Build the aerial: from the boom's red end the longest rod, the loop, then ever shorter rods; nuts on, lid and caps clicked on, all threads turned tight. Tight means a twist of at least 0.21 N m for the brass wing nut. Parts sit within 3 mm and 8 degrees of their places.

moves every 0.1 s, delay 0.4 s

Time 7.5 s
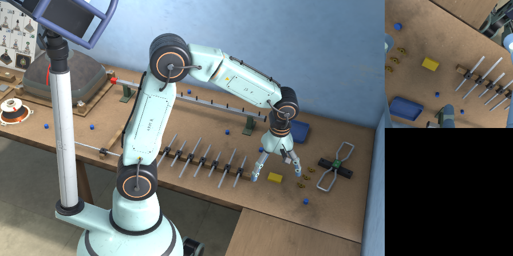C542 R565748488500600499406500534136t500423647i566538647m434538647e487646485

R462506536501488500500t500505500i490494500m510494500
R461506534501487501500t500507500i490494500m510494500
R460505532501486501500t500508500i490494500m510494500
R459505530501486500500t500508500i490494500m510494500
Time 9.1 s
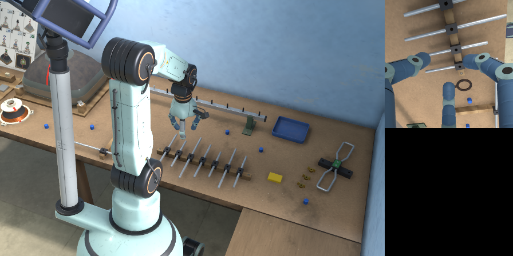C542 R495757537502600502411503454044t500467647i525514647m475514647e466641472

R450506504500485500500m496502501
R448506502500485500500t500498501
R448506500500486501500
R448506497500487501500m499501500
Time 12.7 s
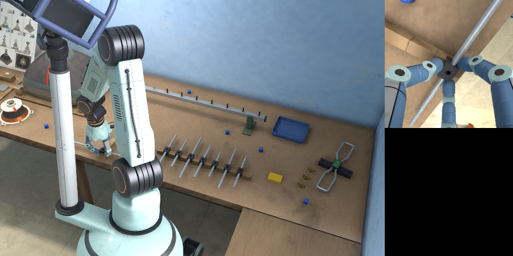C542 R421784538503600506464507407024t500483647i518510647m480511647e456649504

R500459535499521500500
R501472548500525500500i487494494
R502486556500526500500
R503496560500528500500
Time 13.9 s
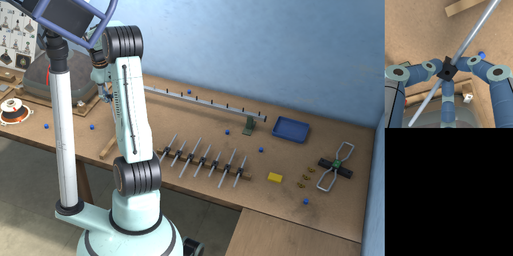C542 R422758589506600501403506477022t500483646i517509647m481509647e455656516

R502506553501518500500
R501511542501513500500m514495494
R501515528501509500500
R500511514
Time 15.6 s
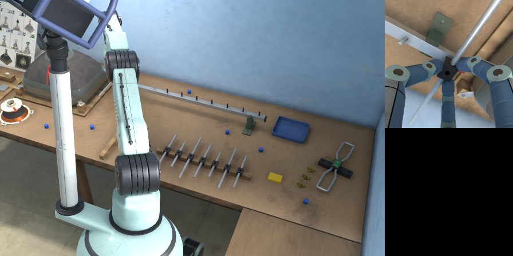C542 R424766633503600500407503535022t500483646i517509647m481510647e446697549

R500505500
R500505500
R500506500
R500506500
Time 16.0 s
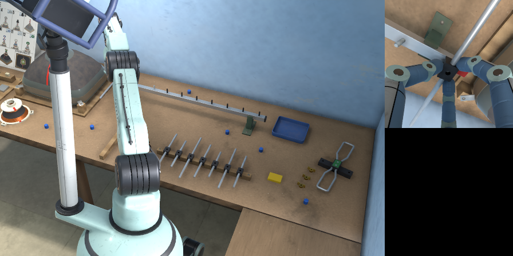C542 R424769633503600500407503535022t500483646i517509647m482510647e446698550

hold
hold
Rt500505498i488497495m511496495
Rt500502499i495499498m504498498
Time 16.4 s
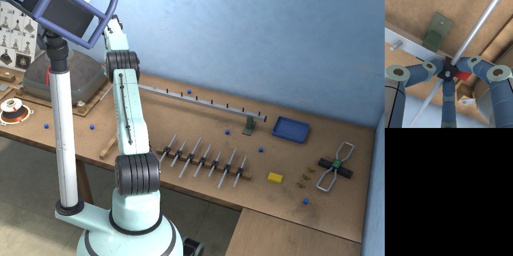C542 R424771633503600500406503535022t500483646i517509647m482510647e446699550

Rt500499500i501500500m499500500
Rt500497500i503501500m498501500
Rt500495500i504502500m496502500
Rt500486500i510506499m490506499
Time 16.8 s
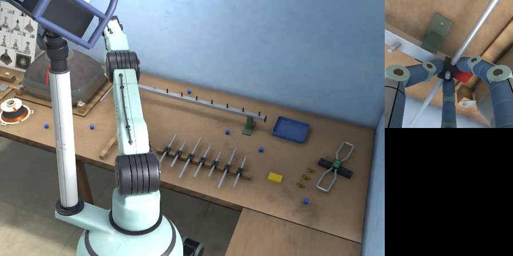C542 R424772633503600500406503535023t500483646i517510647m481511647e446699550

Ri508505499m493505499
Rt500492500m496503499
Ri502501500
hold
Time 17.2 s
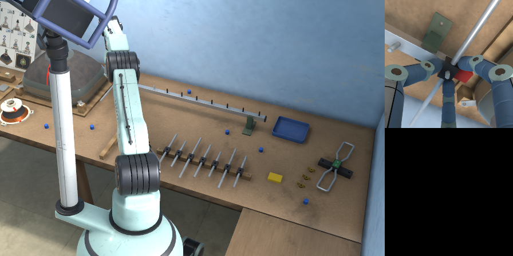C542 R424771633503600500406503535028t500481646i520511647m479512647e446699550

Ri499500500
Rt500500501
R499498500
R500490500
R502481499
R514477492500502500500
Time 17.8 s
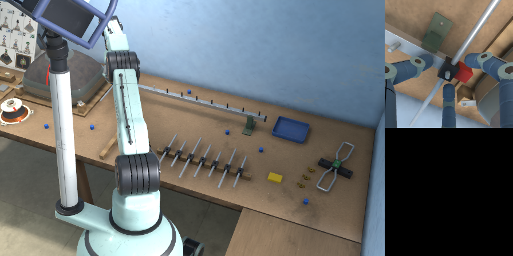C542 R424772633503600500406503535046t500469646i527516647m473516646e446699550

R529480483500505500500
R542486476500507500500
R551493472500509500500
R554497470500510500500
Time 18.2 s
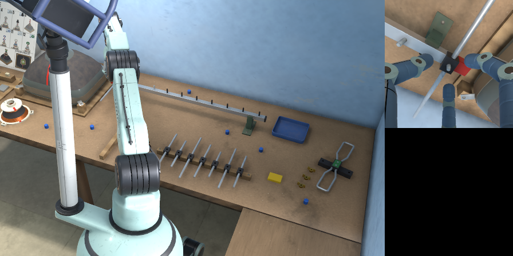C542 R425766633503600500407503536046t500469647i527516647m473516646e446697549

R553499469500510500500
R553500469500511499500
R553500470499512499500
R553500470499513500500
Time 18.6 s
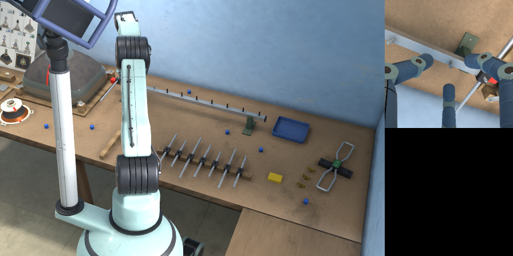C542 R448761620503600500412502548046t500469647i527516647m473516646e460674537

R553500470499513500500
R553500470500514499500
R553501470500515499500
R552500471499514500500
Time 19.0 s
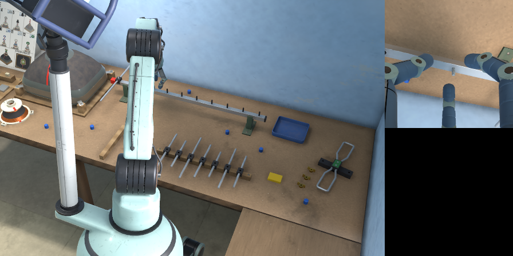C542 R471761607503600500423502563046t500469647i527516647m473516646e470663526

R553500471499514500500
R554500470500515499500
R553500470500516499500
R552500470500516500500
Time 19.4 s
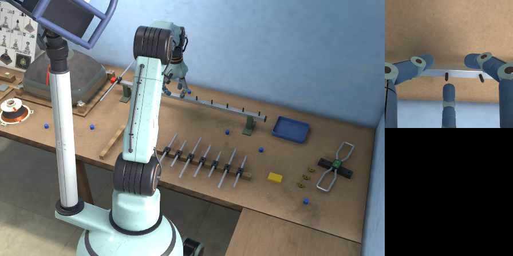C542 R492761595503600500436502577046t500469647i527516647m473516646e476659519

R553500470500516500500
R554500470500516499500
R553500471500516499500
R552500471500516500500
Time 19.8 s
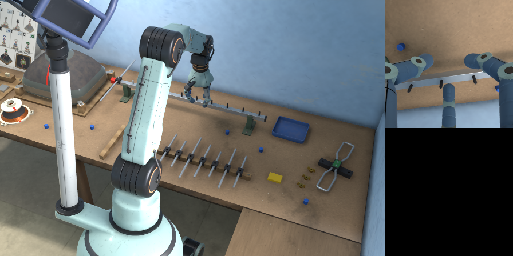C542 R518761580502600500458501591046t500469647i527516647m473516646e484655511

R554500470500516500500
R553501470500515500500
R553500470500515499500
R553500470499515499500
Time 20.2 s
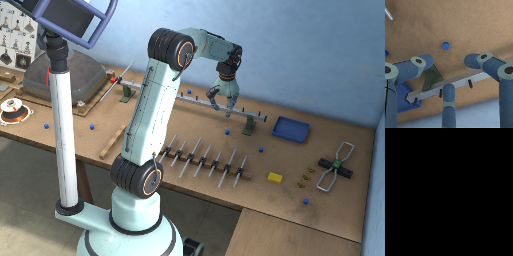C542 R539761568502600500479501598046t500469647i527516647m473516646e489655509

R554500470499515500500
R553500471500515500500
R553500470500514499500
R553500470500513499500
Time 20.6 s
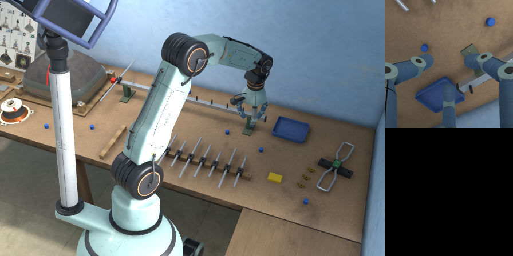C542 R566761553501600499506500600046t500469647i527516647m473516646e502659507

R554500470500513500500
R554500470500513500500
R553501471500512499500
R552502471500511499500
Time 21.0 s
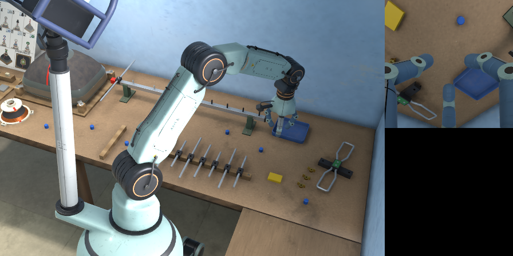C542 R586761542501600499525500597046t500469647i527516647m473516646e512664505

R552504471500510500500
R550513472501509500500
R544524475501508499500
R529528485500506499500
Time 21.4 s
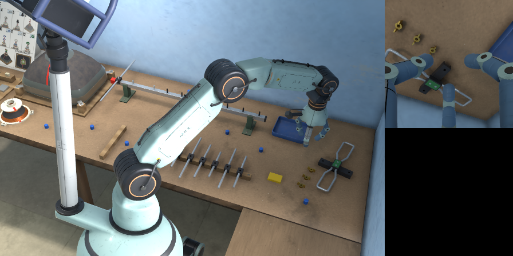C542 R610761528500600500543500590046t500469647i527516647m473516646e528676501

R514526493500504499500
R505516498
hold
hold
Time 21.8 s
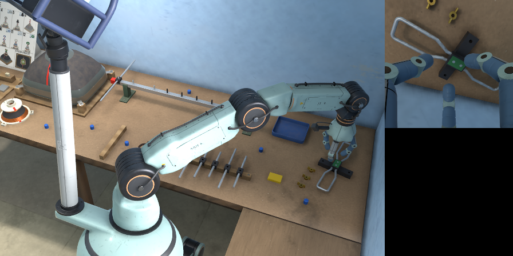C542 R630768517499600500555500584046t500469647i527516647m473516646e545697495

hold
hold
R501513503
R502525504
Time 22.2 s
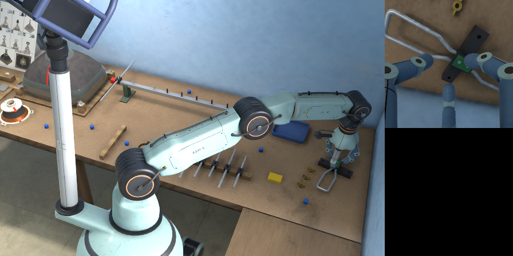C542 R632774516500600500557500582046t500469647i527516647m473516646e548704494

R502528503
R501522502
R500513501
hold
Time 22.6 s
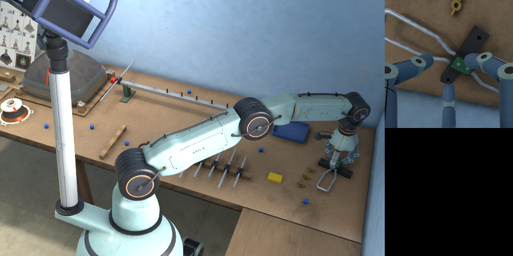C542 R632778516500600500557500582046t500469647i527516647m473516646e548705494

hold
hold
Rt500506500i496497500m503498501
hold
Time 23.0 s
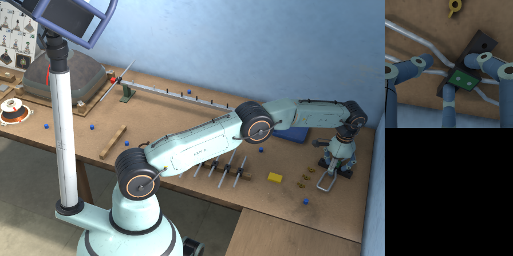C542 R633785517500600500556500583046t500469647i527516647m473516646e549710495

Rt500506500i496497500m504498500
Rt500506500i495498500m505497500
Rt500506500i495498500m505497500
Rt500506500i495498500m505497500
Rt500506500i499500500m505497500
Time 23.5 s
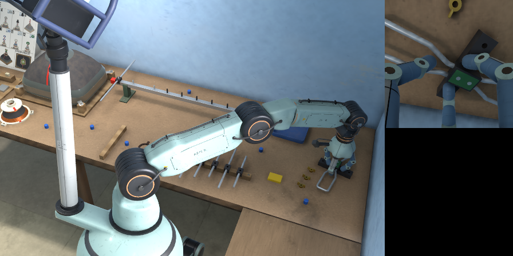C542 R633785517500600500556500583038t500475647i523513647m476514647e549709495

Rt500506500m501500500
Rt500506499i500500499
Rt500506499m500501499
Rt500506500
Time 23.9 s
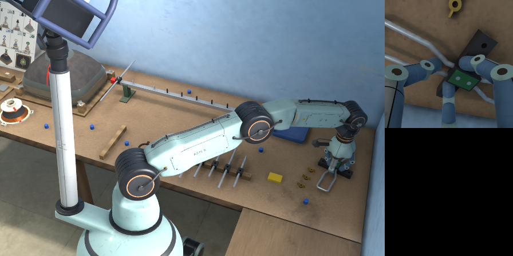C542 R633785517500600500556500583028t500481647i520512647m479512647e549709495

hold
Rt500505500
Rt500506500
Rt500503498i496498498m505497498
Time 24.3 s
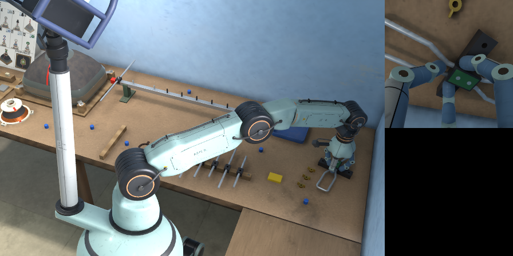C542 R633785517500600500556500583024t500489647i521512647m479512647e549709495

Rt500507495i489494495m511493495
Rt500510493i484491493m517490492
Rt500509494i484492493m517491492
R500494500
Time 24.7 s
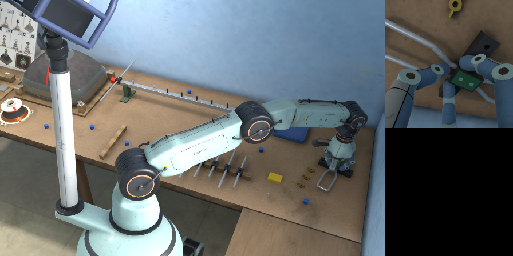C542 R633785517500600500556500583021t500493647i521512647m479513647e549709495

R500483500t500505497
R500471500i484494493
R499460500500499500500
R495452502
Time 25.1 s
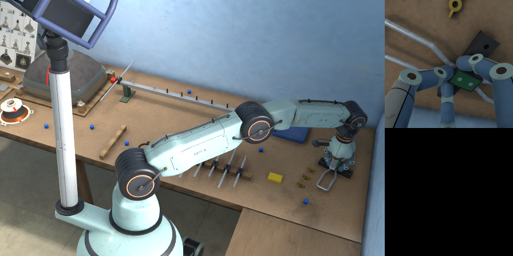C542 R633785517500600500556500583013t500499643i519508645m481508646e549709495

R487447506500499500500
R476451513500499500500
R463462520500498500500
R453476525
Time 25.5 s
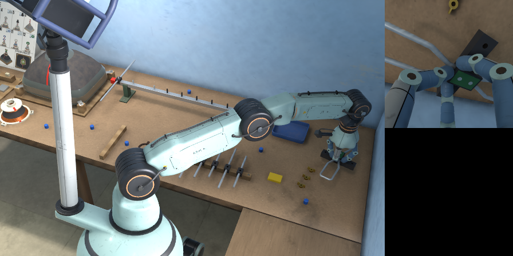C542 R632768517500600500556499583013t500499643i519508645m481508646e548704494

R448488527501499501500
R447497528501498501500
R448500528
R447500529500498500500
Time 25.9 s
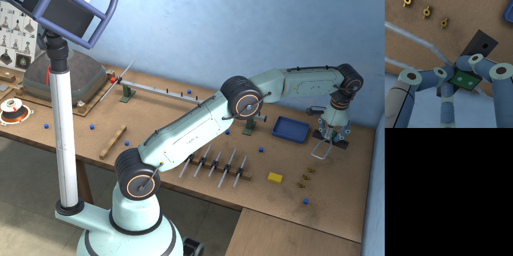C542 R617751526501600501554499584013t500499643i519508645m481508646e534681498

R446500529i484495493m517495493
R446499529501498501500
R447499529501498501500
R448500528501498500500
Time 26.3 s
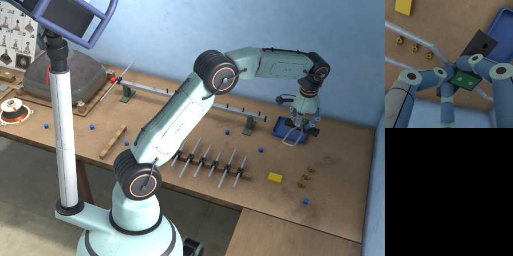C542 R597750537501600501552498585013t500499643i519508645m481508646e520669502

R447500529501498500500
R446499529500498501500
R447500529500498501500
R448500528501498501500
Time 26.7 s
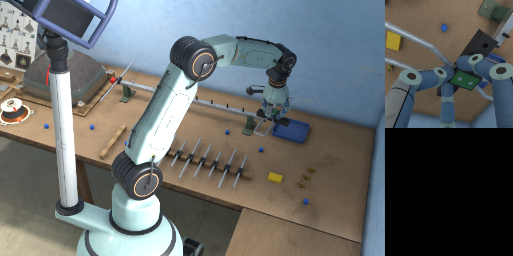C542 R573750549501600502549498587013t500499643i519508645m481508646e505659504

R447499528501498500500
R447499529501498500500
R447500529501498501500
R447500529501498501500t500504498i483496492m517496492
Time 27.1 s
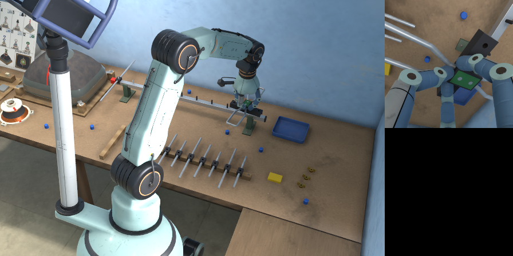C542 R546751564502600503546497589013t500499643i519508645m481508646e490653504

R447500528501497500500
R447500529
R447499529501498501500
R448500529501498501500
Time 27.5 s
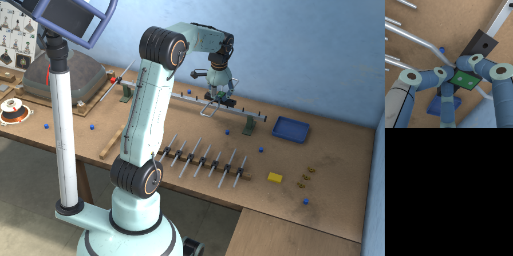C542 R523750577502600504544496590013t500499643i519508645m481508646e483651505

R448500529501498501500
R447500528
R447499529500498500500
R447499529
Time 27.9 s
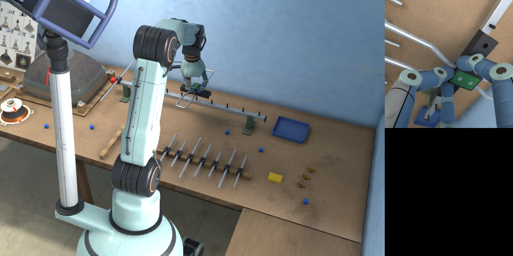C542 R502750588502600504541495591013t500499643i519508645m481508646e479652508

R447500529501498501500
R448502528
R449505528501499500500
R457509524
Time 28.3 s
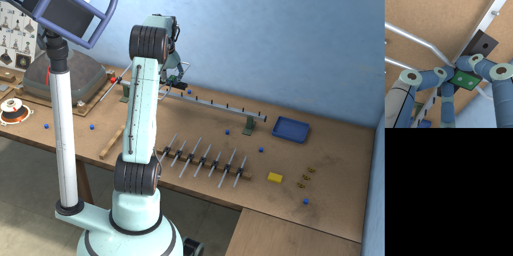C542 R476750602503600504538495592013t500499643i519508645m481508646e472657518

R471513516
R486512508501499501500
R495506503
hold
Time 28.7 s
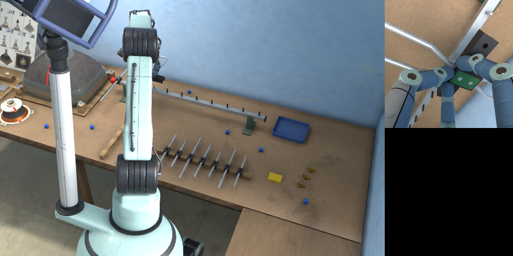C542 R456752613503600505537494593013t500499643i519508645m481509646e466663526

hold
hold
R501501500
R500503500
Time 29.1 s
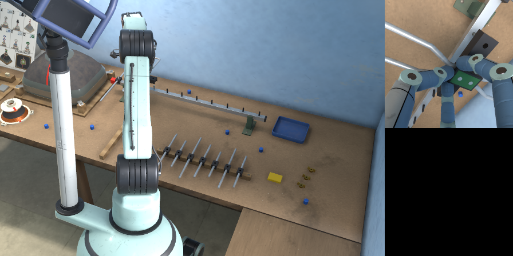C542 R450756616502600506536494593013t500499643i519508645m481509646e462667531

R500505500501500500500
R500506499
R500505499501500499500
R500505500t500503499i482497492m518496492
R499505500
